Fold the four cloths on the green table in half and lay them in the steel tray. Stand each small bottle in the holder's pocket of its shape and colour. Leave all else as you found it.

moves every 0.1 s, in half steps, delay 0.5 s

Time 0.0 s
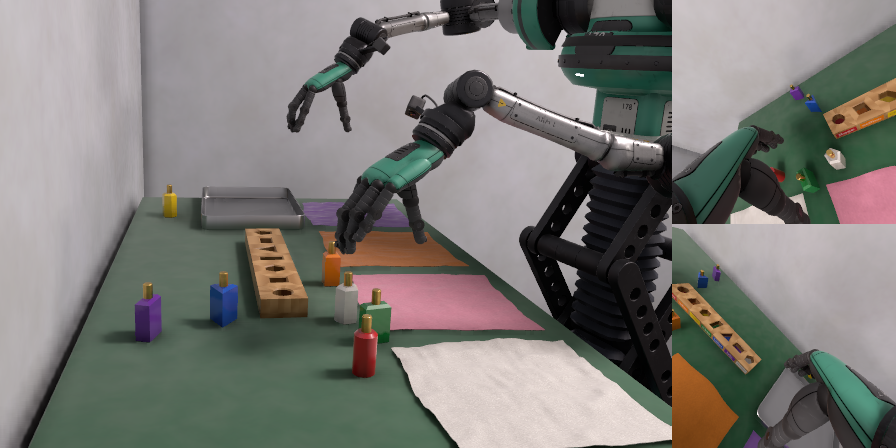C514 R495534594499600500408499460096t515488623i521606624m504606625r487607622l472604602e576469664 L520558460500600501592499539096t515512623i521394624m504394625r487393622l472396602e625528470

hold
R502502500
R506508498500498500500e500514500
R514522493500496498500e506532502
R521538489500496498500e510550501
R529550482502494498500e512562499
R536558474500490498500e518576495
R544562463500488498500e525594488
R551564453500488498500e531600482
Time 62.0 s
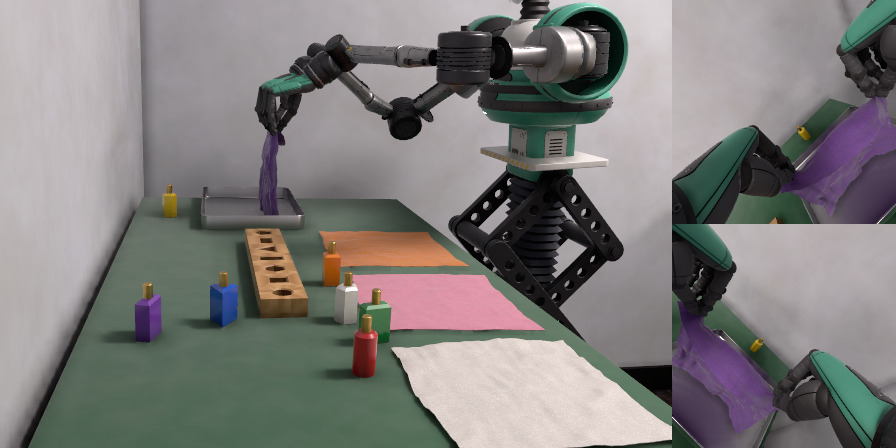C514 R462539661483598494409482462000t516539625i521551626m507552626r488547621l473548609e552538717 L471540615482598500598518497000t515458624i521452625m504450626r487454622l472451609e559496547

L500500500
hold
hold
hold
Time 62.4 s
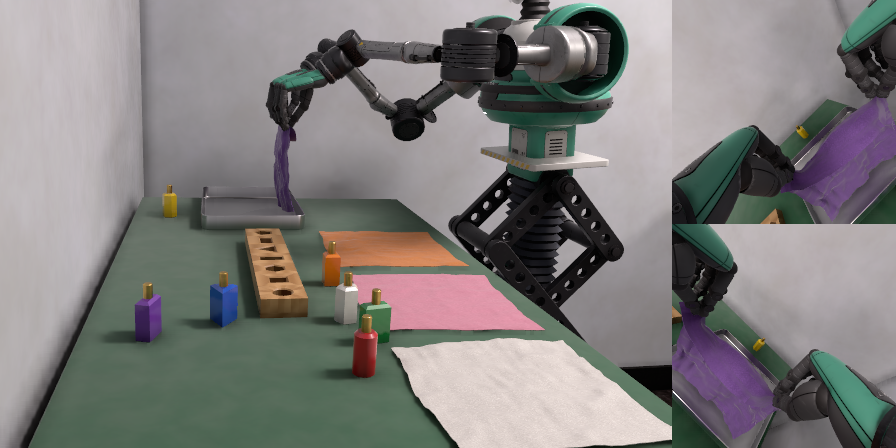C514 R468537663484598494409482462000t516539625i521551626m507552626r488547621l473548609e555539719 L477537616482598500598518497000t514458624i521452625m504450626r487454622l472451609e560495545

hold
hold
hold
hold
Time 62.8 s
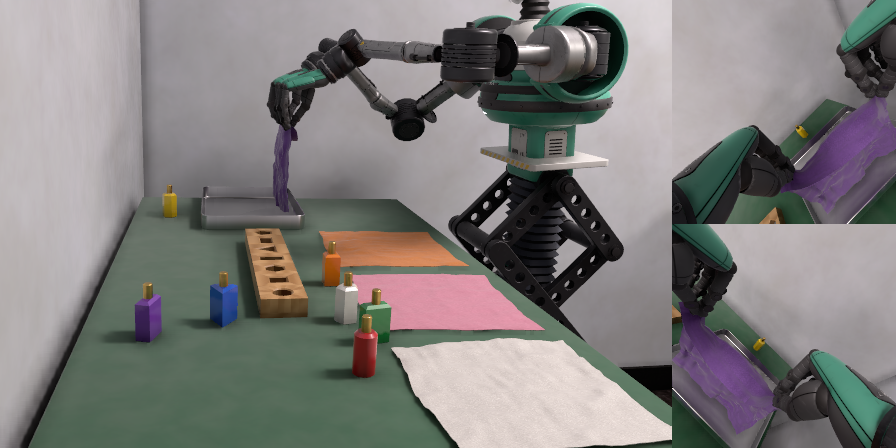C514 R469537663484598494409483462000t516539625i521551626m507552626r488547621l473548609e555539719 L478537616482598500598518497000t514458624i521452625m504450626r487454622l472451609e560495545

hold
hold
hold
hold
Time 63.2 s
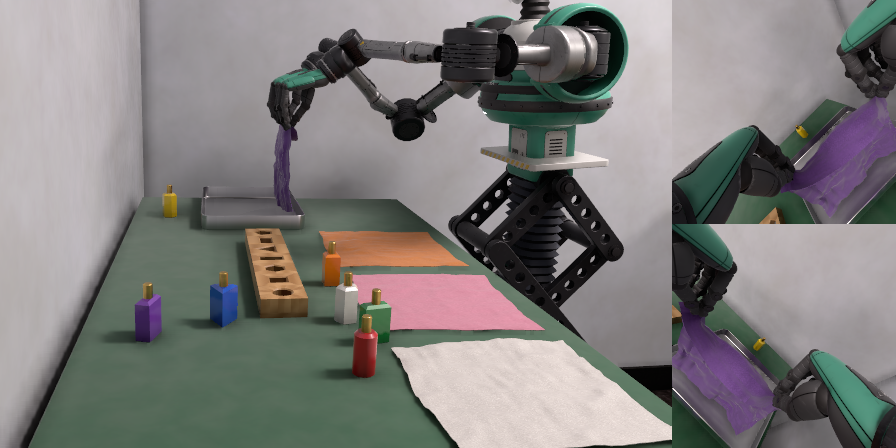C514 R469537663484598494409483462000t516539625i521551626m507552626r488547621l473548609e555539719 L478537616482598500598518497000t514458624i521452625m504450626r487454622l472451609e560495545

hold
hold
hold
hold
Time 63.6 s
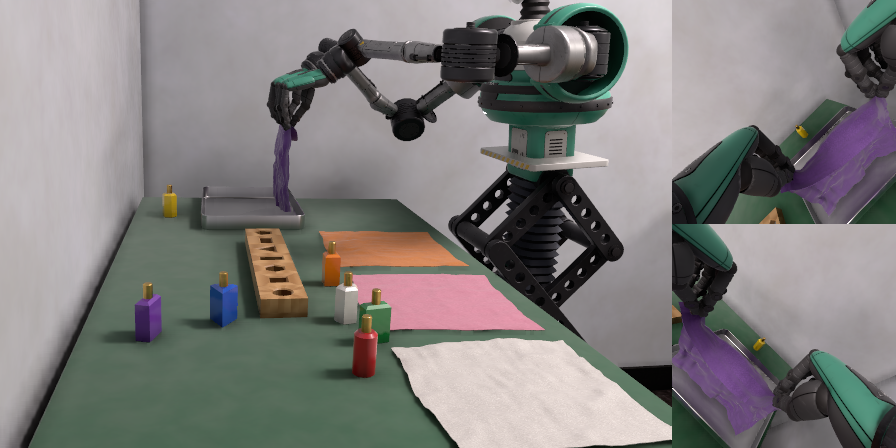C514 R469537663484598494409483462000t516539625i521551626m507552626r488547621l473548609e555539719 L478537616482598500598518497000t514458624i521452625m504450626r487454622l472451609e560495545

hold
hold
hold
R496504501 L496504499
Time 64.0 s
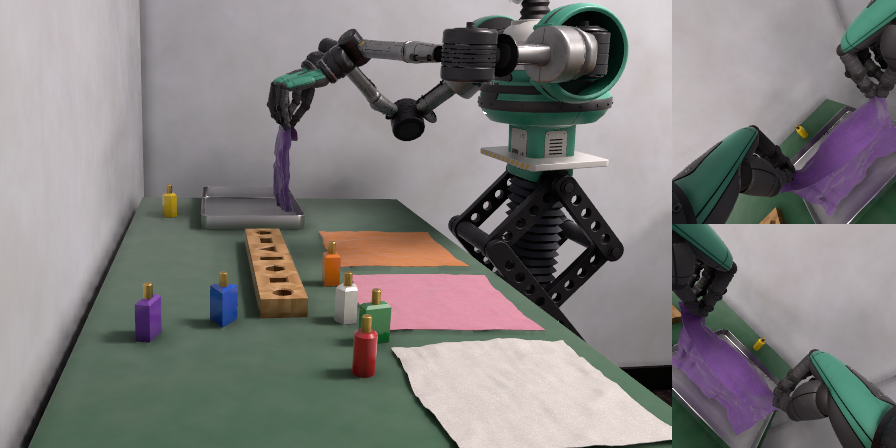C514 R469537663484598494409483462000t516539625i521551626m507552626r488547621l473548609e555539719 L478537616482598500598518497000t514458624i521452625m504450626r487454622l472451609e560495545

R492510500499500502500 L491510498499500502500
R485516498499500504500 L485516500
R481520499499500504500 L481520499499500504500
R479520498499500504500 L479520500
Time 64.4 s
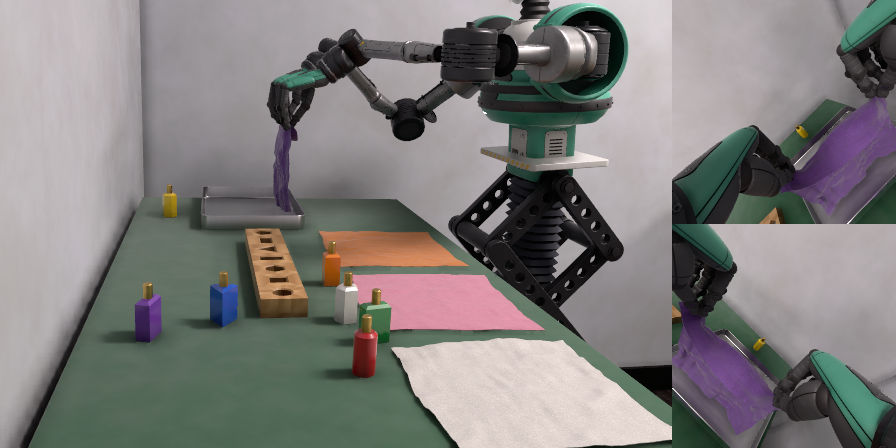C514 R469537663484598494409483462000t516539625i521551626m507552626r488547621l473548609e555539719 L478537616482598500598518497000t514458624i521452625m504450626r487454622l472451609e560495545

R479520498499500504500 L479520498499500504500
R476518496499500504500 L476518496499500504500
R476520496499500504500 L476518496499500504500
R476518495 L476518495
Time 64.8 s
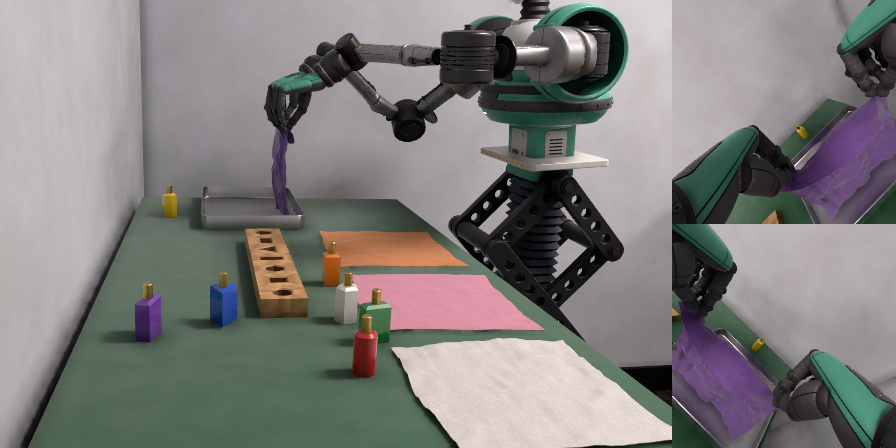C514 R466539663482598493410481462000t516539625i521551626m507552626r488547621l473548609e555540719 L475539616481598500598519497000t514458624i521452625m504450626r487454622l472451609e559496546

R476518495499500502500 L476518495499500504500
R476516495499500504500 L476518496
R476518496 L478518496
R478520496 L478520496501500504500e495504512
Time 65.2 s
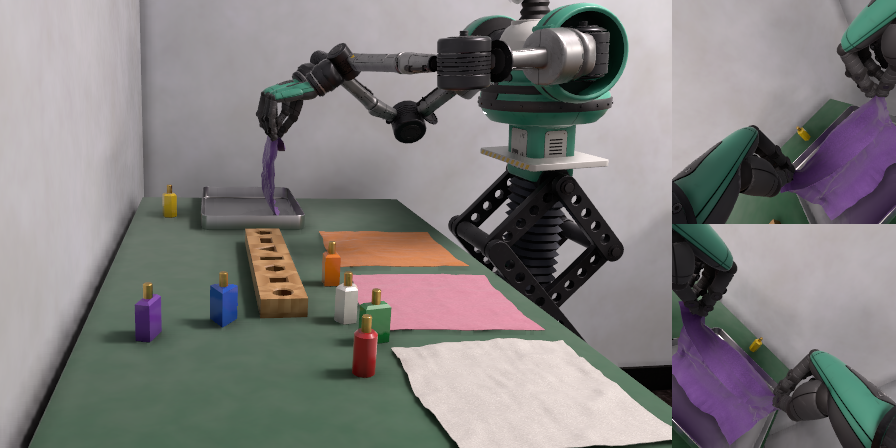C514 R461544662479598493410478462000t516539625i521551626m507552626r488547621l473548609e555540718 L470544615478598499598522497000t514458624i521452625m504450626r487454622l472451609e559499548

R478520496499500502500 L478520496499500504500
R480520495499500504500 L480520495
R480522495 L480522495
R480522495 L478522496501500502500
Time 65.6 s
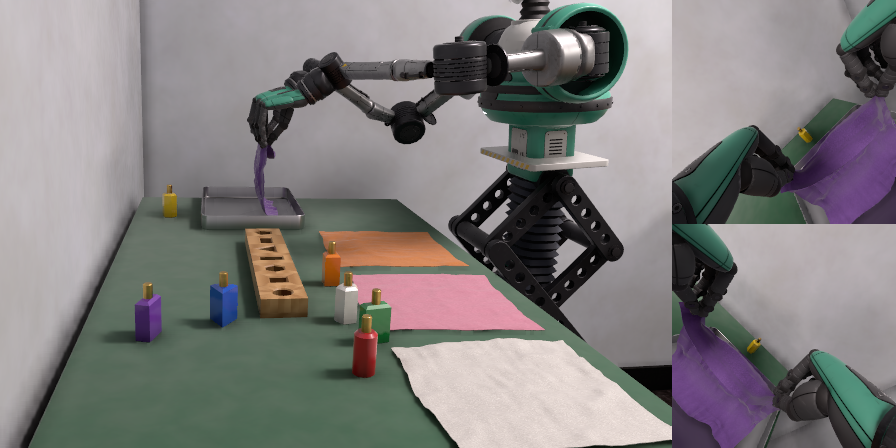C514 R456548661477597492411476462000t516539625i521551626m507552626r488547621l473548609e554541716 L465548614476597499597524497000t514458624i521452625m504450626r487454622l472451609e558501550

R478522496499500502500 L478522496499500504500
R478520496499500504500 L480522495
R480520497 L480520495
R480520497 L480520495501500502500
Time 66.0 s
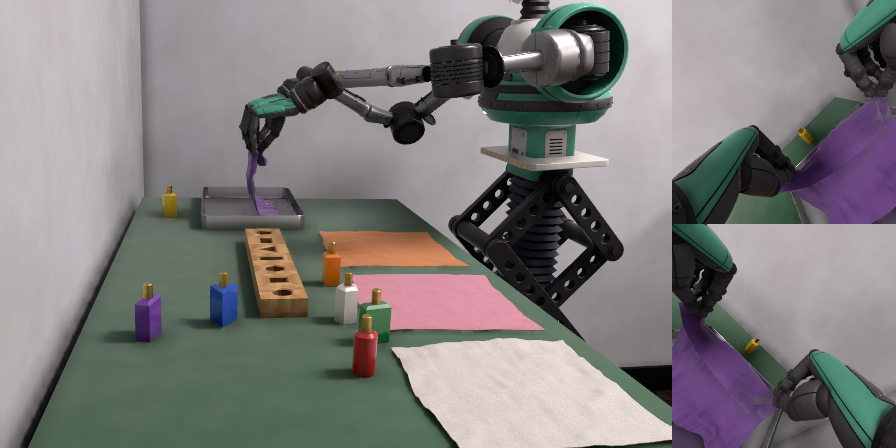C514 R451553660475597492411474462000t516539625i521550626m507552626r488547621l473548609e553541713 L460553613474597499597525497000t514458624i521452625m504450626r487454622l472451609e557503553

R478522496499500502500 L480522497
R478522496 L478522496499500504500
R480522495501500504500 L478520496
R478520496501500504500 L480522495
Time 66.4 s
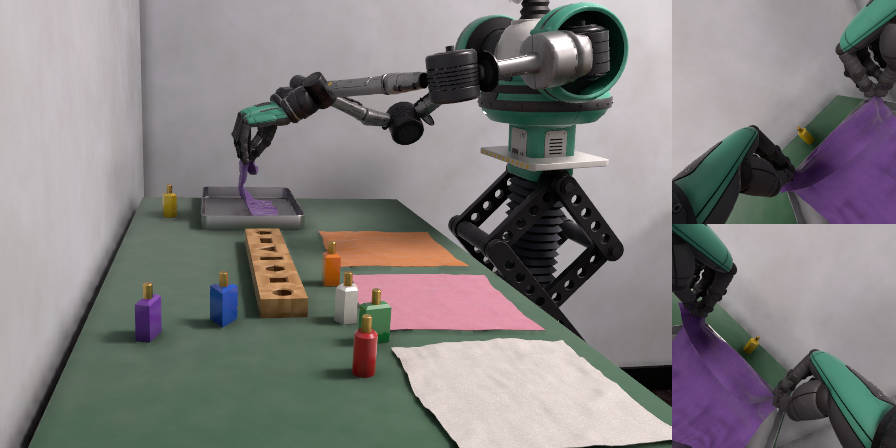C514 R446557659474596492412473462000t516539625i521550626m507552626r488547621l473548609e552541711 L455558612473596498596527497000t514458624i521452625m504450626r487454622l472451609e556505556

R478522496499500502500 L480522495499500502500
R480522495499500502500 L480520495
R480520497 L480520497
R483516499 L484516496501500502500
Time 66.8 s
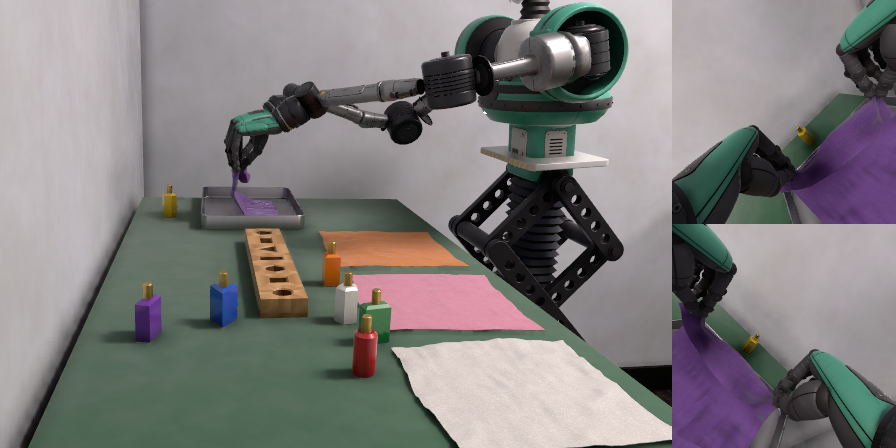C514 R441562658473596491412472462000t516539625i521550626m507552626r488547621l473548609e551540708 L450562612471596498596529497000t514458624i521452625m504450626r487454622l472451609e555508560

R489512497501500502500 L489512497
hold
R500500500 L498500501
hold
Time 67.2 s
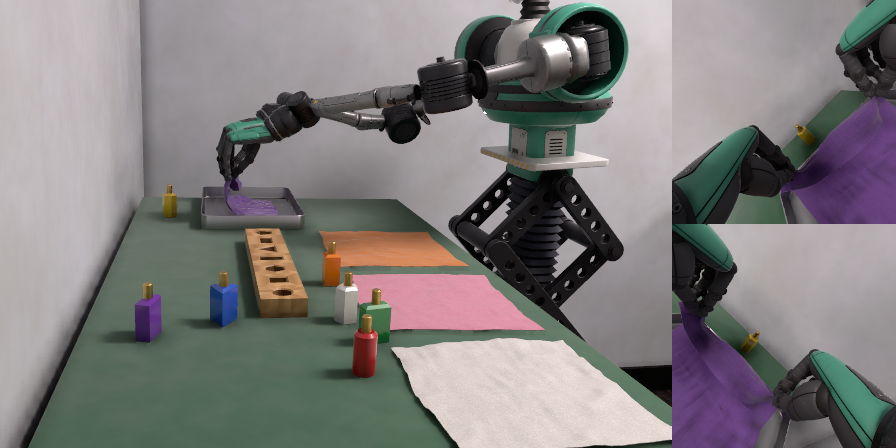C514 R437567657471595491412470462000t516539625i521550626m507552626r488547621l473548609e549539704 L446567610470595498595530496000t514458624i521452625m504450626r487454622l472451609e554510565

hold
hold
R502502501499500498500 L504502499
R507506502501502496500 L506506500501500496500
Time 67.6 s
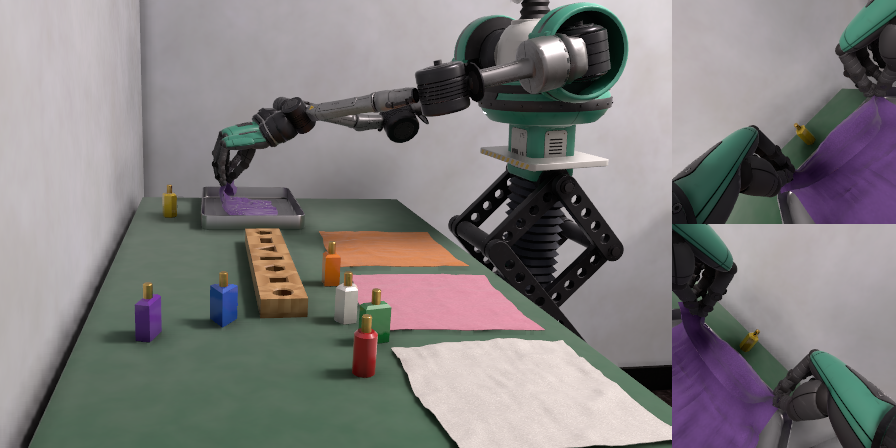C514 R434569657470595491413469462000t516539625i521550626m507552626r488547621l473548609e547539702 L443569610469595498595531496000t514458624i521452625m504450626r487454622l472451609e554511569

R513512502502502491500 L509512502502502491500
R517514501501502489500 L511514503501504489500
R520516503501504489500 L513516501501504489500
R520514503503504489500 L513514501503502489500
R520514503503502489500 L515514500503502489500
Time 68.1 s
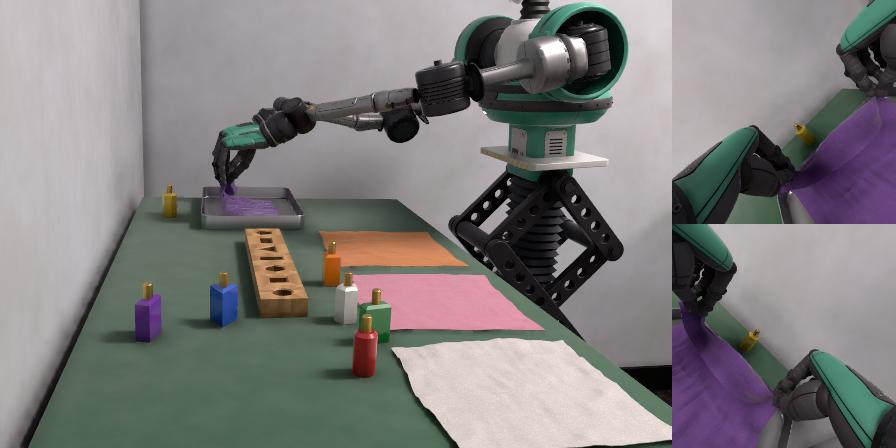C514 R435570657471595491412470462000t516539625i521550626m507552626r488547621l473548609e548539702 L444570610470595498595530497000t514458624i521452625m504450626r487454622l472451609e554511569

R520514503501502489500 L515514502501502489500
R520514505501502489500 L515514502501502489500
R520510505501502489500 L518512503501502489500e499494496
R522510504501502489500 L518510503501502489500
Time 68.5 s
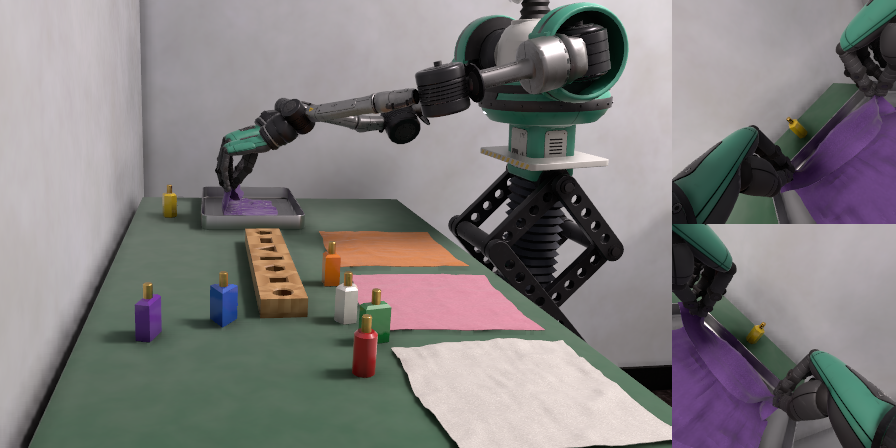C514 R439573658478597493409477464000t516539625i521550626m507552626r488547621l473548609e548539703 L446573611477597500597523495000t514458624i521452625m504450626r487454622l472451609e554512569

R521510502502502491500 L518510503500502492500
R521510502502502491500 L518510503500504492500
R522510504502502491500 L518510503502504491500
R518510503502502491500 L515510502502502491500
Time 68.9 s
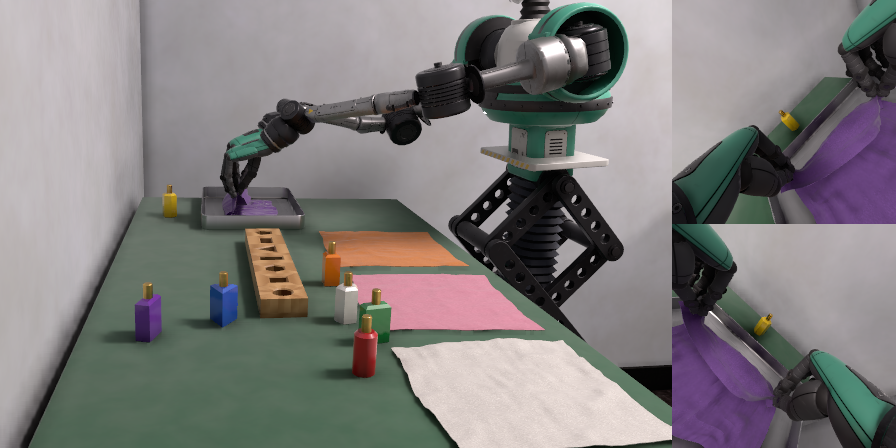C514 R444577659487599495407486466000t516539625i521550626m507552626r488547621l473548609e549540704 L450577611486599502599514493000t514458624i521452625m504449626r487454622l472451609e554512569

R515512502502502491500 L513512502502502491500
R511514501500502494500 L509514502
R504516501501500496500 L504516501501500496500
R500516500501500496500 L500516500
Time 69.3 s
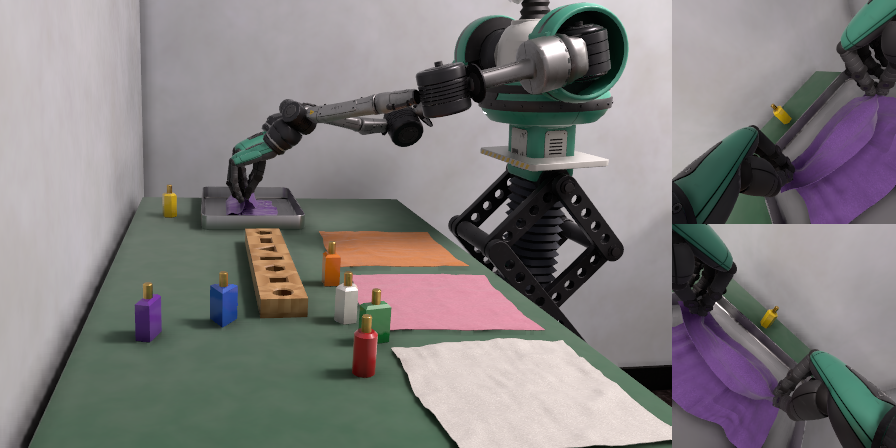C514 R448579659493600496406492467000t516539625i521550626m507552626r488547621l473548609e551541704 L454579612492600502599508491000t514458624i521452625m504449626r487454622l472451609e554512568

R500514500 L500516500501500496500
R500512500499500498500 L500512500
R500510500 L500508500
hold
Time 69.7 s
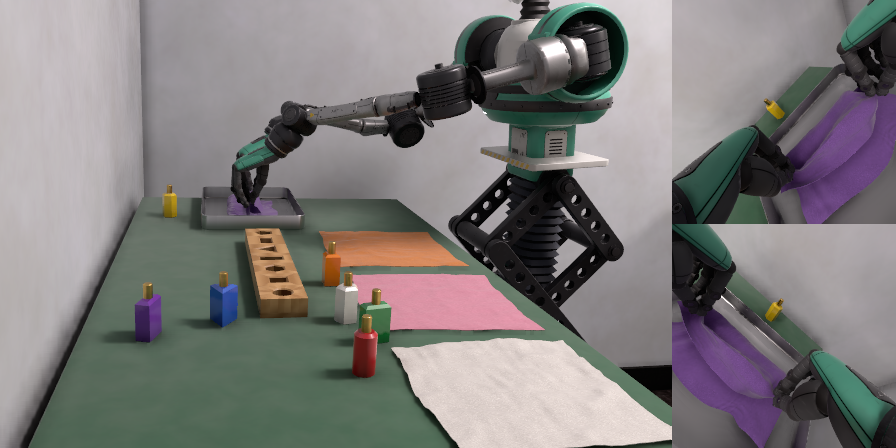C514 R451582660498600496405497468000t516539625i521550626m507552626r488547621l473548609e551542705 L456582612497600503599504490000t514458624i521452625m504449627r487454622l472451609e554513568

hold
L500500500
hold
hold
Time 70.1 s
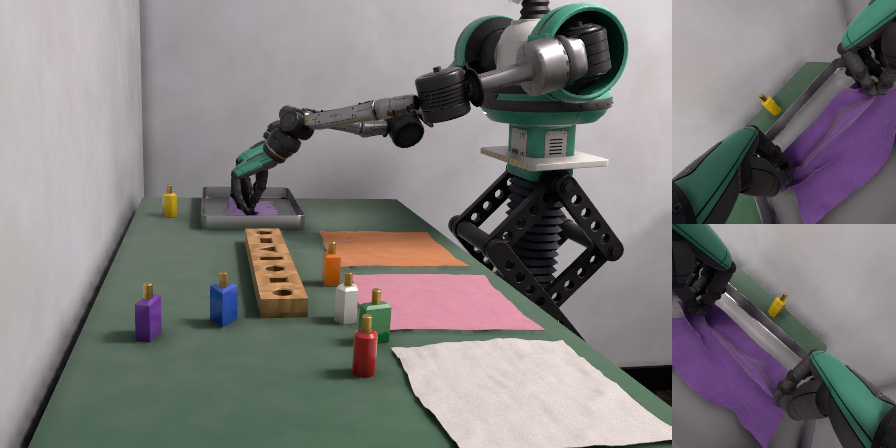C514 R451585660500600496405499468000t515540625i521548625m507551626r488547621l473548609e551542704 L456585612499600504600501490000t514458624i521452625m504449627r487454622l472451609e554514571

Rt505537480i498480490m498488494r500501500l499501500 Lt505465481i497520490m501513493r500499500l500499500
Rt502520490i499494496m497498497r499509501l499505500 Lt503482491i499506496m500501496r500492501l497491501
Rt500495498i501514501m498515500r499523502l498519501 Lt501507499i500486501m500490498r499480502l498479501
Rt500477500i500526501m499521500r499525501l500524501 Lt501524501i501473502m500478500r499475500l500477500
Rt501471502i501525500m500519500r501516500l501520500 Lt501529502i500477501m501481500r501482499
Rt500481501i500516500m500513500r501509498 Lt500520501i499483499m501484500r501492498l501491499
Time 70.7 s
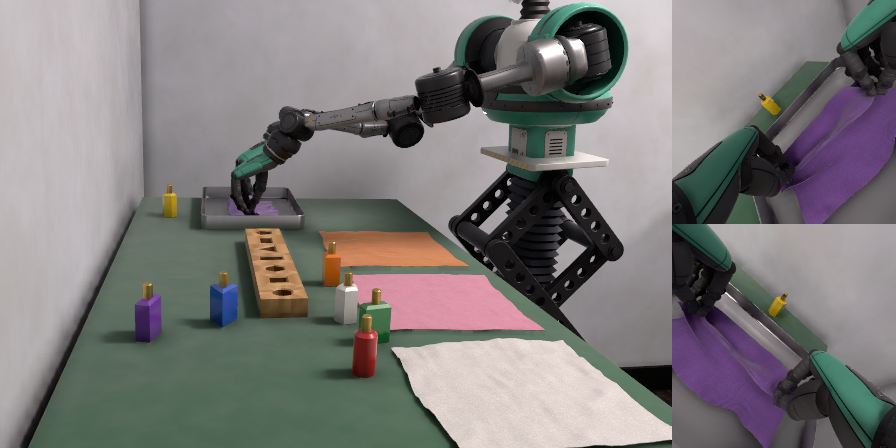C514 R451585660500600496405499468000t515540625i521548625m507551626r488547621l473548609e551542703 L456585612499600504600501490000t514458624i521452625m504449627r487454622l472451609e554515571

Rt500494500i500505500m500505500r501504499l501506499 Lt500506500i499494499m501493500r501495499l501494499
Li500498499m500497500
Lr500497500l501498500
hold
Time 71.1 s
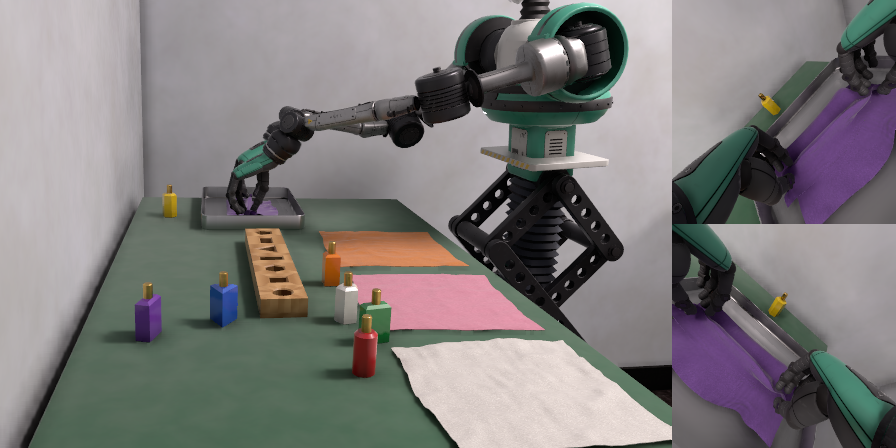C514 R451585660500600496405499468022t515530624i521566626m504567625r486570623l471569611e551542704 L456585612499600504600501490021t515470624i522434627m503434625r486432623l471430610e554515571

hold
hold
hold
hold
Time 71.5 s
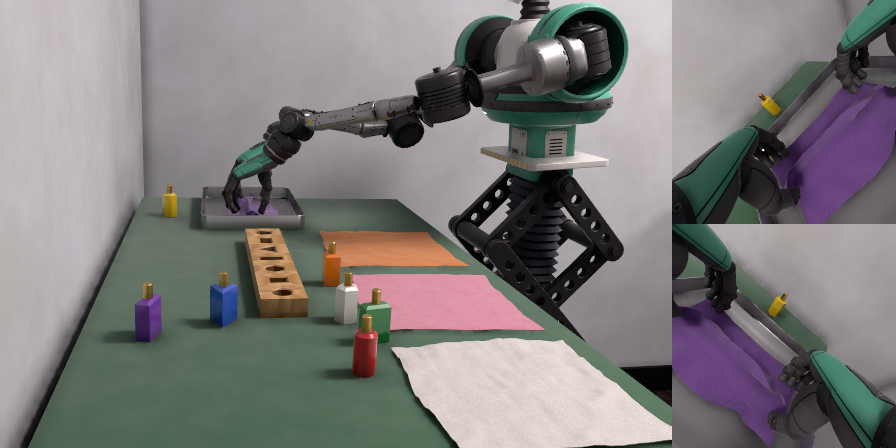C514 R451585660500600496405499468043t515518624i521575626m504575625r488576622l473577610e551542704 L456585612499600504600501490043t515482625i521425625m504424625r488425621l472422609e554515571

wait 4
R502498501 L502498499
R502492501 L502492499
R504484501501500502500 L504484501499500502500
R506476500499500504500 L507476502
R509472502499500504500 L511470501499500504500
R511472503499500504500 L513468501499498504500
R513472502499498504500 L516472499501498504500
R515476502 L519476501501498504500
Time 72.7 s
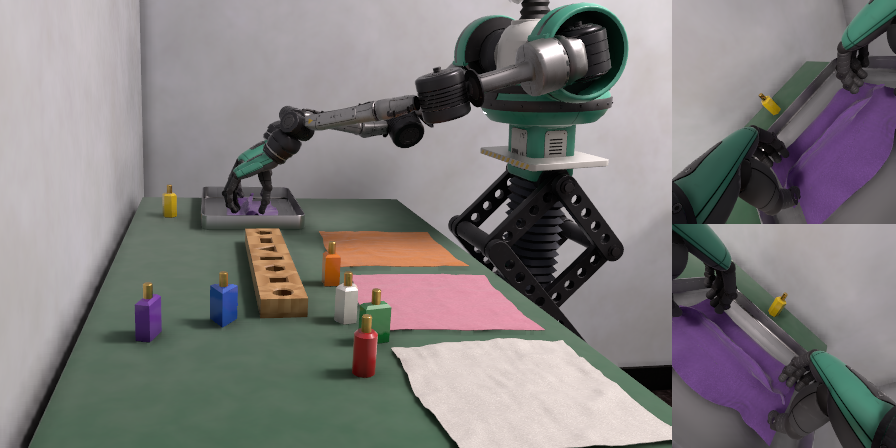C514 R451585660500600496405499468043t515518624i521575626m504575625r488576622l473577609e551542704 L457585612499600504600501490043t515482625i521425625m504424625r488424621l472422609e554514571

R518478503499496504500 L521478500499498504500
R520478503499496504500 L523478500499496504500e506486469
R520478503499496504500 L524478497499496504500
R520478503499496504500 L527480499499498504500
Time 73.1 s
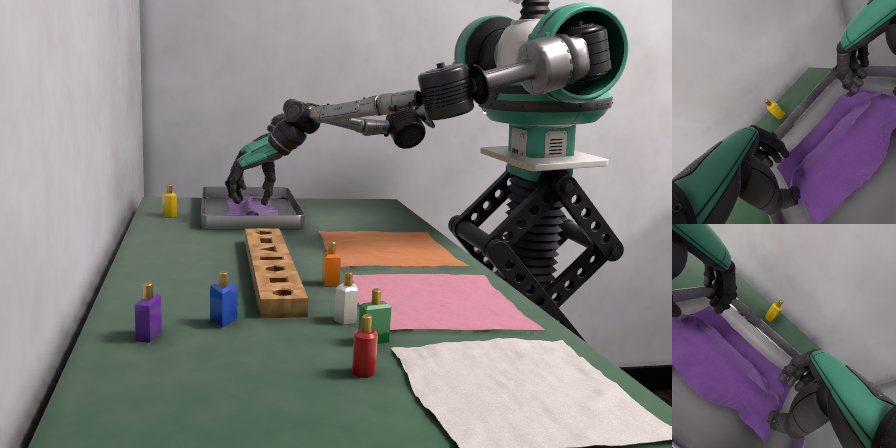C514 R453579660497600496405496468043t515518624i521575626m504575625r488576622l473577609e553543706 L458579612496600503599504491043t515482625i521425625m504424625r488424621l472422609e555512565

R518480503 L525480499501498504500
R515486502501498502500 L518482499501498504500
R509488502501498502500 L512488499499498502500
hold
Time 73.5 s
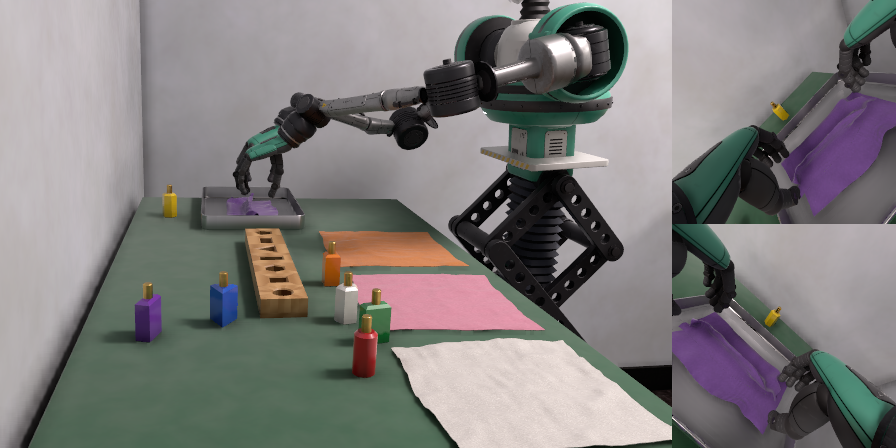C514 R456574661494600495406492466043t515518624i521575626m504575625r488576622l473577609e555544710 L463574612493600502599508493043t515482625i521425625m504424625r488424621l472422609e556510558

R501498502
L500500500
hold
R499500498t500504500i500497500m500497500r500497500l500498500 L500500500t500497500i500503500m500503500r500503500l500503500
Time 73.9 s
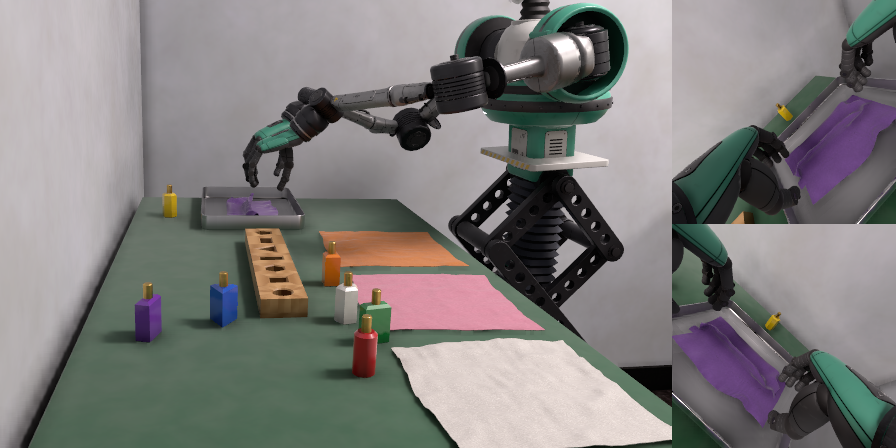C514 R460570661491599495407490464043t515518624i521575626m504575625r488576622l473578609e558545713 L468570612489599502599511495043t515482625i521425625m504424625r488424621l472422609e558509552

R495506495500498500500t501506499i500496499m500499499l500497500 L494504502t500494499i500502500m500501500
R489510491500496500500t500501500i500498500m500499500r500499500l500501500 L488512501501502498500t500499500i500499500r500501500l500501500
R482516488501494498500t500504500i500497500m500499500r500499500l500499500 L482518501501506496500t500497499i499500500m500501500r500501500l500501500
R477520484501492496500t500499500i500501500m500501500l500501500 L478520502501506496500t501489498i499505499m500503499
R476522482501490496500m500499500l500498500 L478522502501506496500t500501500i500502500m500502500
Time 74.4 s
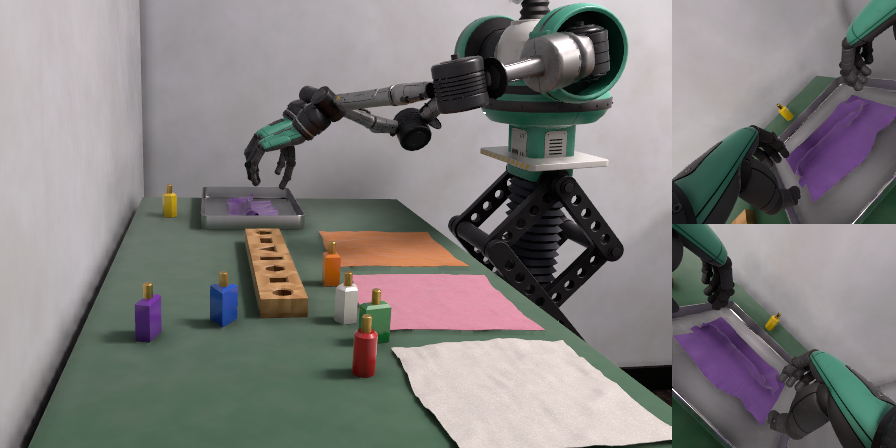C514 R460569662491599495407490464042t515518624i521575626m504575625r488576622l473577609e558545714 L468569612489599501599511495043t515482625i521425625m504424625r488424621l472422609e558509551

R477522484501492496500i500501500 L478522502499506496500t500497500i500501500
R477522484501492498500 L478522502499506496500t499506501i500499501
R476520482501492498500 L476522503501506496500
R476520482501492496500 L477522500501506496500
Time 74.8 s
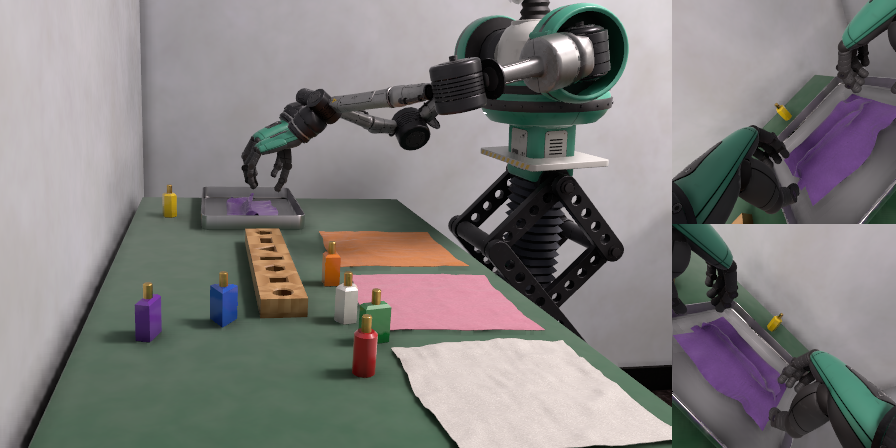C514 R458572660492600495408490461036t515521624i521572626m504574625r488574622l473577610e556544712 L466572612491600502599510493038t515478624i521425625m504426625r488427621l472425609e558510554

R477520486501492498500 L478520502499506498500
R482520488501492498500 L482520503499504498500
R487518491 L488520501499502498500
R494516493500498500500 L494518500
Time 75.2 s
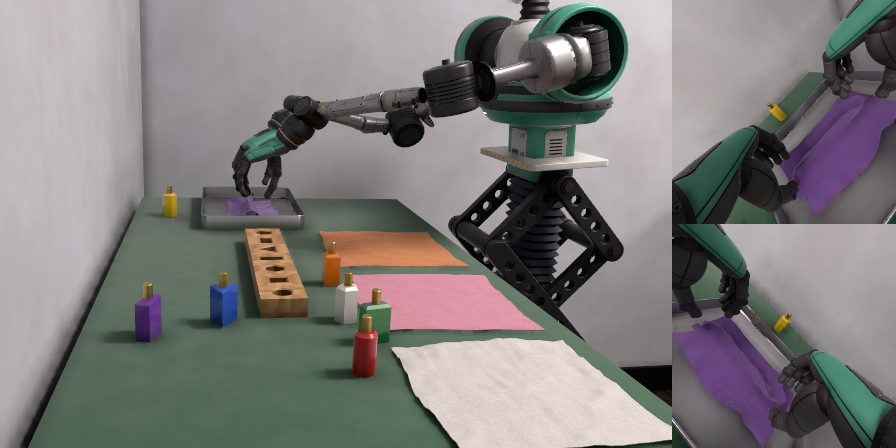C514 R453577656495600496411494455036t515521624i521572625m504573625r488573622l473575610e551542706 L461577613494600502599506489032t515475624i521428625m504428625r488427621l472425609e556511560

R498516499 L498518499
R500516500 L500518500
R500516500 L500518500
R500516500 L500518500
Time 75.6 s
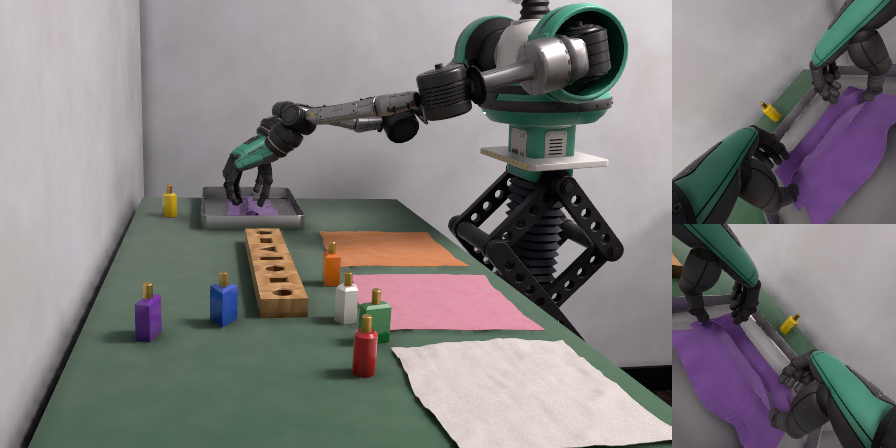C514 R448581653499600497414497450036t515521624i521572625m504573625r488573622l473575610e546538700 L456581613497600503599503485036t515478624i521428625m504428625r488427621l472425609e554513569

R500514500 L500516500
R500512500 L500512500
R500508500 L500508500
hold
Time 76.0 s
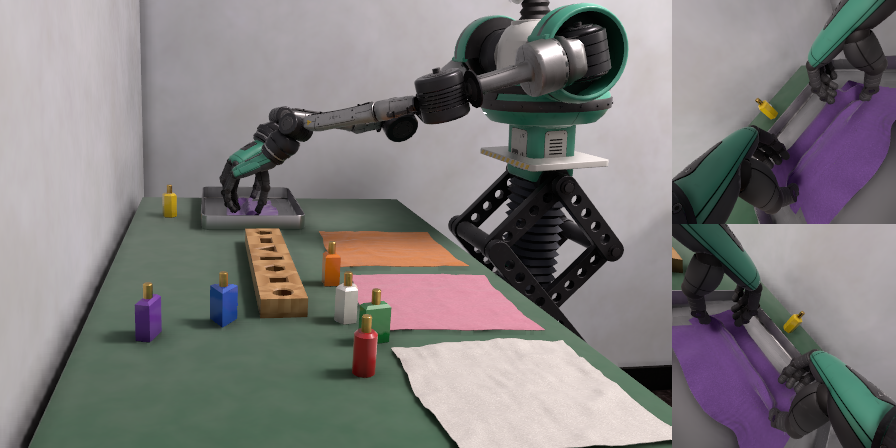C514 R447585652499600497414497449036t515521624i521572625m504573625r488573622l473575610e546538698 L455586613497600503599503484036t515478624i521428625m504428625r488427621l472425609e554515573

hold
R502502501t500498501i500502500m500502500r500502500l500502500 L502502501t500502500i500499500m500499500r500499500l500499500
R505502503t500492501i500508500m500507500r500508500l500508500 L506502500t500508500i500493500m500493500r500493500l500493500
R505500505t500486500i500513500m500513500r500513500l500513500 L508502498t501516500i500488500m500488500r500487500l500488500
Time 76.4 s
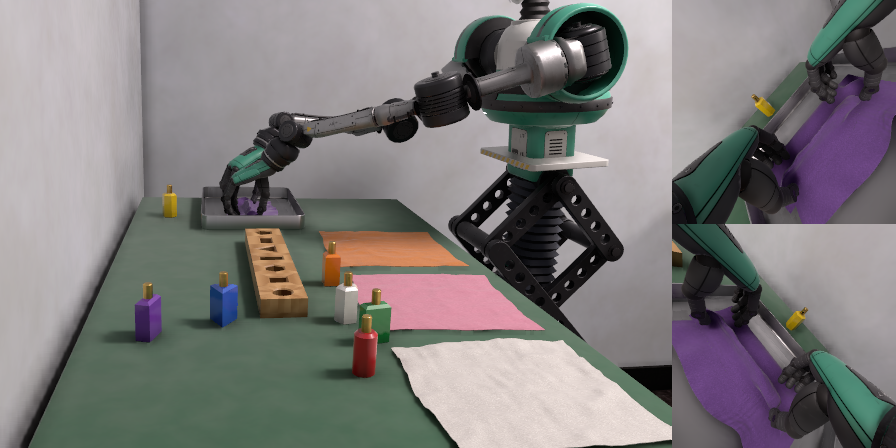C514 R447588652499600497414497449036t515521624i521572625m504573625r488573622l473575610e546538698 L455589613497600503599503484036t515478624i521428625m504428625r488427621l472425609e555517575

R507502504t500478499i500516500m500516500r500515500l501513499 L508502498t501522500i500485500m500485500r500485500l500486499
R507502504t500476498i500515500m500515500r500515500l501510498 L506502498t501521499r500489500
R505502505t500480497i500512499l500507497 L506502498t500515499
R505500503t500490499i499509499l499505498 L506502498
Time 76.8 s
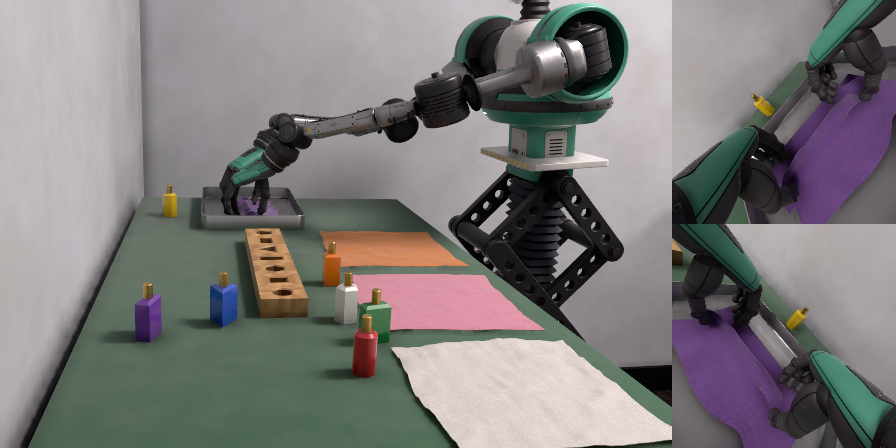C514 R447589652499600497414497449037t515521624i521572625m504573625r488573622l473575610e546538697 L455589613497600503599503484036t515478624i521428625m504428625r488427621l472425609e555517575

R505498503t500501500 L508500498t499501500m500501500r500501500
R505498503t500508502 L508500498t499488501i500504500m500503500r500506500l500505501e501494487
R505500503t500510502i500496501m500499500r500496500l500499500 L506500498t500479501i500508500m500505500e499494490
R505500505t500512502i500492501m500497500r500494500l500497501 L506500498t501473500i500511500m500506500e501498489
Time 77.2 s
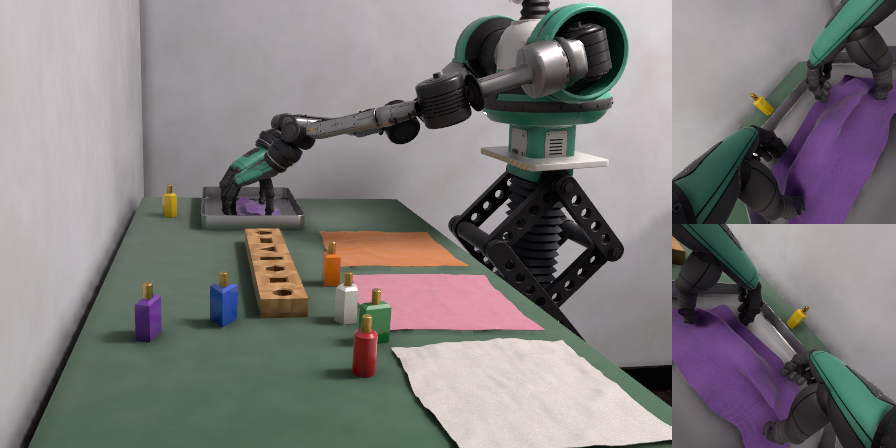C514 R448589653499600497414497449075t515500624i521589626m504590625r488590622l473591609e547539699 L457589613497600503599503484071t516498624i521413626m504412625r488412622l472410609e555517572

R505500505t500513501i500490501m500496500r500494500 L506502498t501482500m500506500r500505500l500504500e501500489
R505500503t500510501r500496500l499500500 Lt500491499i500507499m500507499r500509500l500508500
R505502503t500504500m500497500r500496500l499500500 Lt500497499i500506499m500508499r500512500l500511500
R505502503r500496500l499499500 Lt500500499m500507500r500510500l500510500
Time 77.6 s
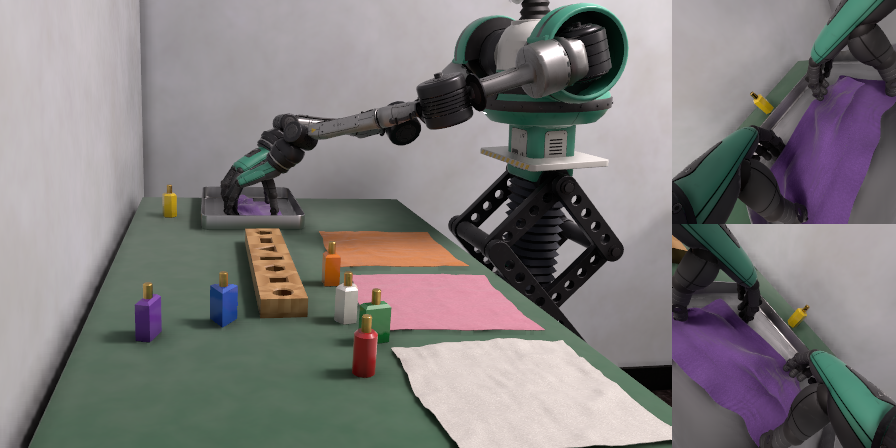C514 R450589654499600497414497449087t515494623i521598625m504594625r488595622l473593608e548540700 L458590613497600503599503484075t515502624i521412625m504412625r488412622l472411609e555517570

R505502503t500498499 Lt500501500r500507500
Rm500498500r500497500l500500499 Lt499502501m500503501r500504500l500504500
Rl500501499 Li500501501m500502500r500503500l500503500
Ri500499499m500498500r500497500l499501498 Lm500502500
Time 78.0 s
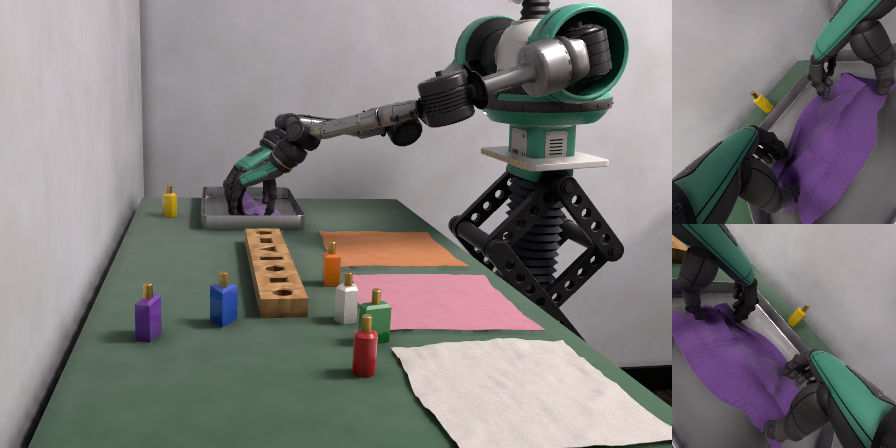C514 R451589655499600497414497449067t515507625i521588626m504591625r488589622l473588610e549541701 L460589613498600503599503484043t516479624i521423625m504420625r488420622l472418609e555516568

Li500502500m500502500r500503500l500503500
Rm500498500r500498500l499500498 Lt500501500m500502500
Rt500501500i500499500r500498500l500499499 Li500502500m500502500r500502500l500503500
Rt500504500i500497500m500497500r500498500 L500500500
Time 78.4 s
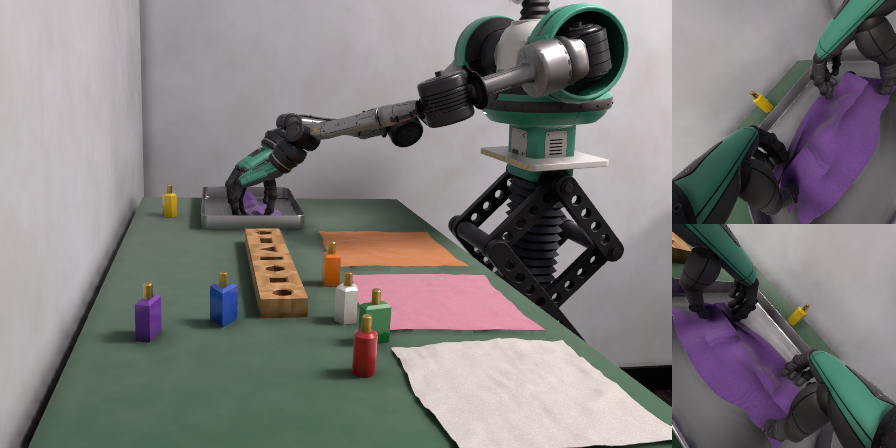C514 R452589655499600497414497449066t515507625i521587626m504589625r488585622l473583611e550542702 L459590613497600503599503484037t516478624i521427625m504426625r488431622l472428609e555516568

R500496500t501517499i500491500m500494500r500498500 L500496500i500499500m500499500r500498500l500498500
R500490500t502531496i500483499m500490499r500498500l500499500 L500488500t500502500i500497500m500497500r500493500l500493500
R500482500t503540490i500478497m500486498r500496500l500496500 L500480500t500503500i500495500m500495500r500490500l500490500
R500476500t503533488i500479495m500485497r500491500l500491500 L499474498l500492500
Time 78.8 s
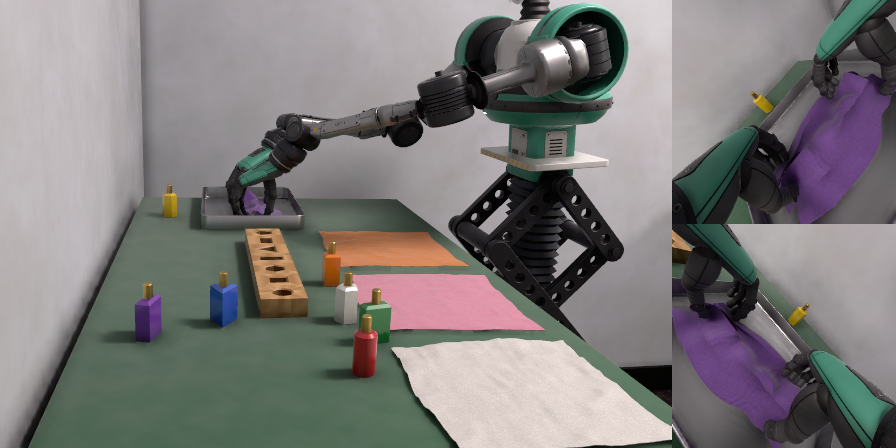C514 R452589655499600497414497449065t515506624i521586625m504587625r488582622l472583609e550542702 L459589613497600503599503484035t515479624i521429625m504429625r488434622l472432609e555516568

R501474502t501515495i500486497m500487499r500487500l500488500 L501472498
R499474504500502500500t499497503i500496500r500487500l500488500 L502472499
R497474505499504502500t498490505i500498501m500497501r500491500l500491500 L499472498501496502500
R498474507499506502500t498490505i500499501m500499501r500493500l500493500 L499472496501494504500
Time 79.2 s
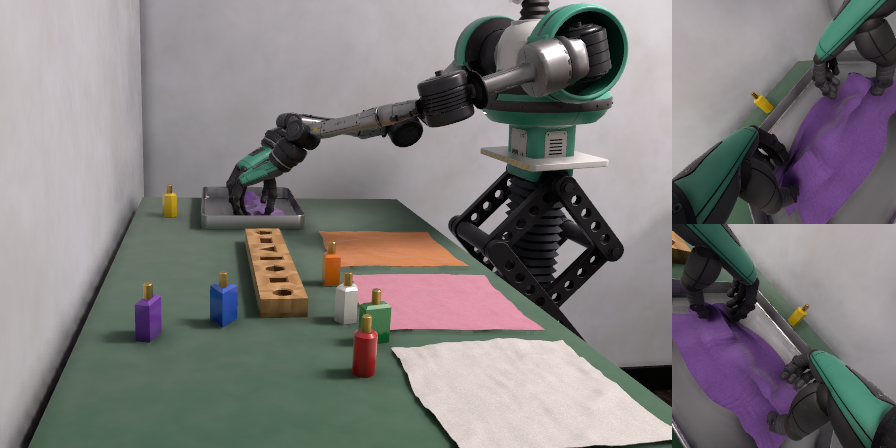C514 R452588655499600497414497449041t516522624i521577625m504580625r488580622l473582609e550541703 L460589613497600503599503484036t515479624i521429625m504429625r488432622l472430610e555516567

R498474509499506502500t499492503m500499501r500495500l500495500 L501474496501494504500
R498474509499506502500t499494502i500501501r500496500 L503476495499494502500
R498480507499506502500t500495502l500497500 L501480496499494502500
R500486506t500496502i500501501r500498500 L501486498
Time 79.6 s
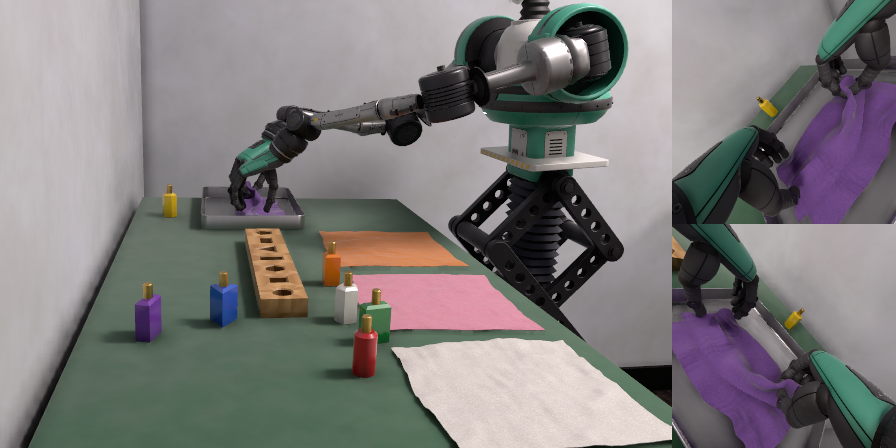C514 R452583656499600497414497449000t518547617i521561623m505564623r488567622l472569609e550541704 L460583612497600503599503484042t515482624i521425625m504425625r488424622l472422610e555513565

R499492502500502500500t500497501 L500492500
Rt500491501i500508501m499507501r500509499l500511500
Rt500486501i500514501m499513501r500515500l500514501
R502500499i500513500r500513500
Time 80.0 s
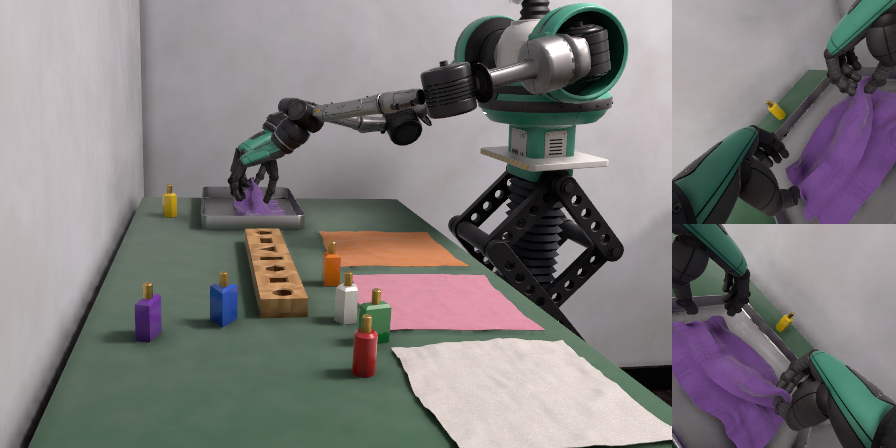C514 R451577657496600496412495453010t516536622i521560624m505563624r488560622l472562609e550541705 L460578611495600503599506489042t515482624i521425625m504425625r488424622l472422610e555511561

Rr500510500l501509500
hold
hold
R500504500 L502504501500498500500
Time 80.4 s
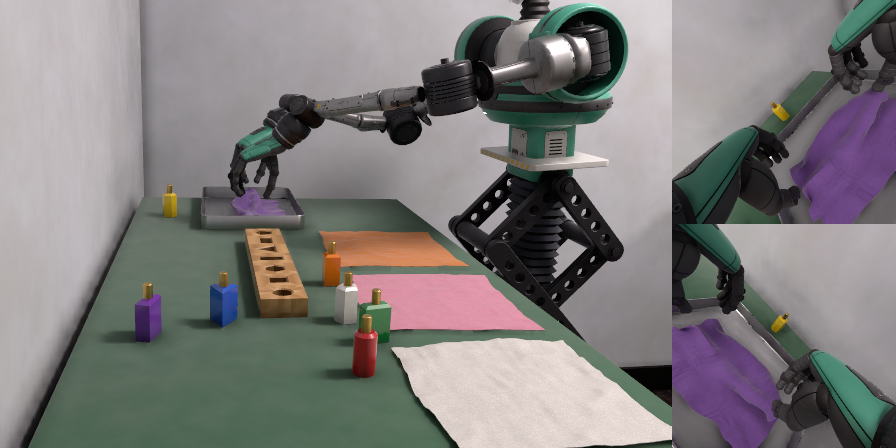C514 R450576658496600495411494455018t515531624i521563625m504564625r488560622l472562609e550540706 L459576611494600502599506490042t515482624i521425625m504425625r488424622l472422610e555511561

R500510500499498498500 L504510505
R500518500 L507518509501496498500
R500520500501498498500 L507522510501494496500
R501524502501496498500 L507522510501492496500
